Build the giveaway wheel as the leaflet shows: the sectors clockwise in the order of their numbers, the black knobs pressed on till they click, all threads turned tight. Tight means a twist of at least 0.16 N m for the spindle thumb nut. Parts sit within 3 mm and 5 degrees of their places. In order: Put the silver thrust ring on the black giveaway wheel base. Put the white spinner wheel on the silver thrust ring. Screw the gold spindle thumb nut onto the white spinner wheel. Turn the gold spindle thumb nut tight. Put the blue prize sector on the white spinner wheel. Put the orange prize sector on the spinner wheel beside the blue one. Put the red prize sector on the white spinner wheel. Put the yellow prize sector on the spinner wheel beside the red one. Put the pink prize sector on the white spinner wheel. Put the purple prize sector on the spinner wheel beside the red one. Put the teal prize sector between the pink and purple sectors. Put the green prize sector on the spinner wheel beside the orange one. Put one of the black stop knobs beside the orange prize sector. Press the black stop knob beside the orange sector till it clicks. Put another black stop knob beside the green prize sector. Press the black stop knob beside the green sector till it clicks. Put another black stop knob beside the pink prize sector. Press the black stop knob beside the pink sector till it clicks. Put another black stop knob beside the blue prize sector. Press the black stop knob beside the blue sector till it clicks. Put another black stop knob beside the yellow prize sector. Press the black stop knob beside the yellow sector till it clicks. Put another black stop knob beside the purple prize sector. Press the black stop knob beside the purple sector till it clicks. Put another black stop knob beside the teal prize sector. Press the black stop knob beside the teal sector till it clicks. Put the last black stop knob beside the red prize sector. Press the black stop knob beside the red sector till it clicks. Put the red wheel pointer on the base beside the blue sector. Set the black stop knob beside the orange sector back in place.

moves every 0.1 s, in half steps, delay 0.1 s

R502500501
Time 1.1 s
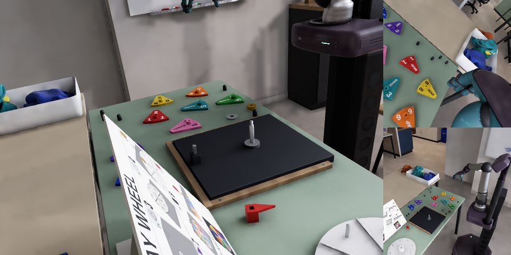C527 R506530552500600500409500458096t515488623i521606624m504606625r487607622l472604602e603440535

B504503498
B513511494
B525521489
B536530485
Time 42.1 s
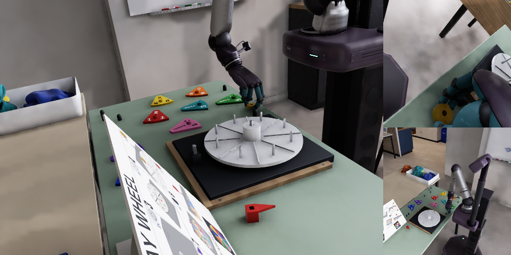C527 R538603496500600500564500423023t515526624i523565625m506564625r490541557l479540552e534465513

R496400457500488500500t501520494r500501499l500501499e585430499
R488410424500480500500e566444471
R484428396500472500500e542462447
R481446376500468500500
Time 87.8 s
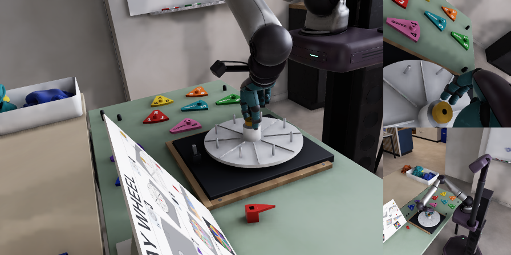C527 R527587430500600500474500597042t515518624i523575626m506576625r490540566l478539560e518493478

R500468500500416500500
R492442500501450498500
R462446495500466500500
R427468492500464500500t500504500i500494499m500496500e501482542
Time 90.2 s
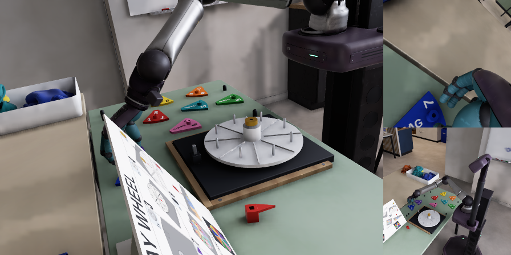C527 R447598416501600501406501467030t515524625i523569625m506569625r491540566l479539560e509511500

R499500502
hold
R502514501t500507499i500496500m500495500
R502538499
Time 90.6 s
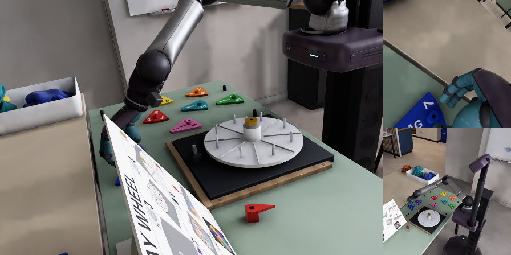C527 R447599416500600500406500467028t515526625i523568625m506568625r491540566l479539560e509511500

R504548499i500496500m500495500
R504538499t500504500i500495500m500495500
Rm500495500
Rt500498500i500495500m500495500
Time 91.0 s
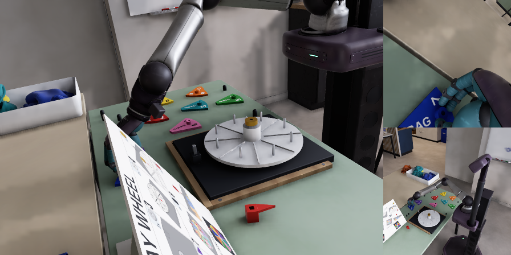C527 R447605415500600500406501467015t515532624i523562625m506562625r491540566l479539560e509514498

Ri500495500m500499500
Rt500497500i500495500m500501500
Ri500495500
Rt500504499i500499499m500498499l500500499
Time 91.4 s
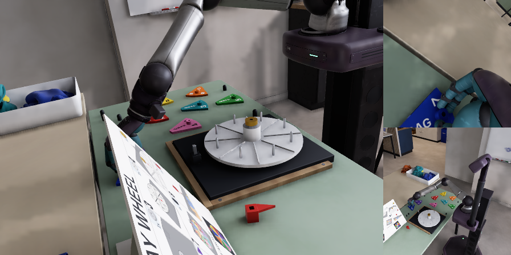C527 R447605415500600500406500467016t515528624i524557626m506561626r491540566l479539560e509515498

Rt501509498i499498498m500495498r500501498l500500498
Rr500500497l501500497
R499492502t501506499i499497499
R499466502t500507499i499496499m500496499r500500497l501500497
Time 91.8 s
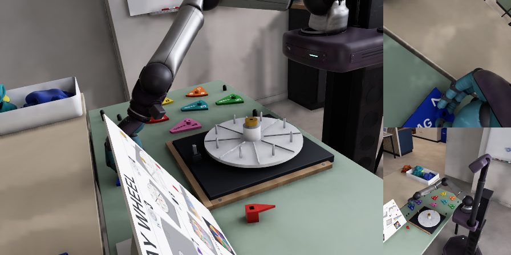C527 R447605415501600500406501467012t515531624i523558625m506559625r491540564l479539557e509515498

R506436502500498500500t501508498i499495499r500500497
R530412504500490500500t501509497m500495498l500500498
R559404506500480500500t501510497i500494498m500494498r499500497l500500498
R593414510500468500500l500500498e520430562
